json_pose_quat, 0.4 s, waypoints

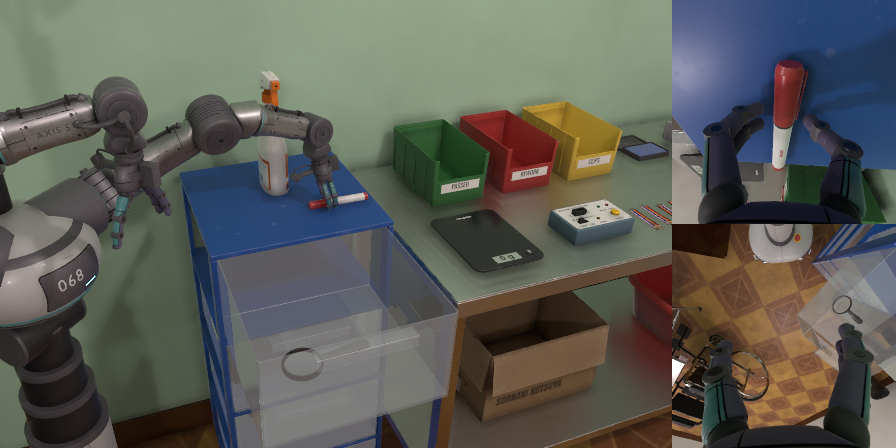R 276 2 1110, 0 0 -100, 0 100 0, 83, tips 0 -50 96, 8 49 97, -8 49 97. L 316 526 895, 13 13 -98, -71 71 0, 32, tips 0 22 96, 8 -22 97, -8 -21 97. Camera 832 -575 1564, -35 78 -51, 91 41 0
{"right": {"position": [0.276, 0.002, 1.110], "rotation": [0.000, -0.001, 1.000, 0.000], "gripper": 0.083, "thumb": [0.000, -0.050, 0.096], "index": [0.008, 0.049, 0.097], "middle": [-0.008, 0.049, 0.097]}, "left": {"position": [0.316, 0.526, 0.895], "rotation": [0.082, -0.382, 0.920, 0.034], "gripper": 0.032, "thumb": [0.000, 0.022, 0.096], "index": [0.008, -0.022, 0.097], "middle": [-0.008, -0.021, 0.097]}}

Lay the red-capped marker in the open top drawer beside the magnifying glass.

{"left": {"position": [0.318, 0.527, 0.885], "gripper": 0.025, "thumb": [0.000, 0.017, 0.096], "index": [0.008, -0.017, 0.096], "middle": [-0.008, -0.016, 0.097]}}
